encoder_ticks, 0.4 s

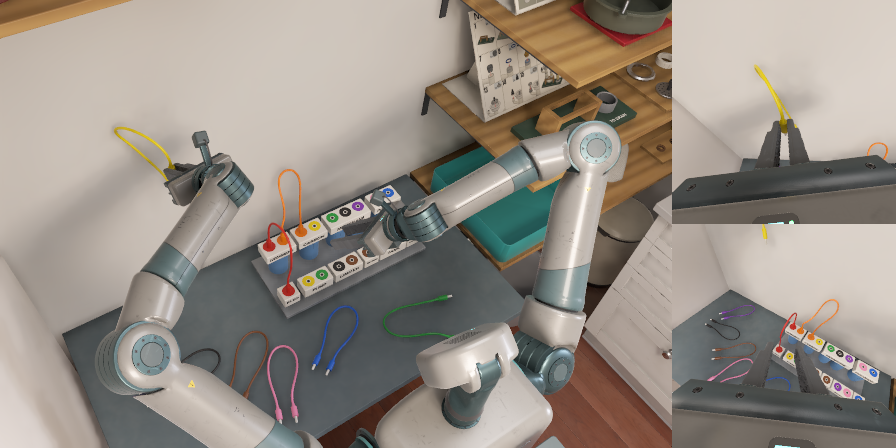R joints 148 34 -122 135 79 -46 83, 539 -70 400, 63 32 -71, 43 -90 -1, 39. L joints 140 32 -116 96 77 -69 74, 758 218 571, 83 14 -54, 16 -99 0, 13. Torso joints 688. Base. Camera -180 450 1559, 51 -36 -78, -53 -84 3
3728,2431,656,3583,2945,1523,2993,39,3643,2411,731,3138,2925,1264,2887,13,688,0,0,2048

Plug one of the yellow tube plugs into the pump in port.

3661,2601,637,3526,3016,1624,2616,39,3626,2367,786,3192,2900,1347,2893,0,687,0,0,2048
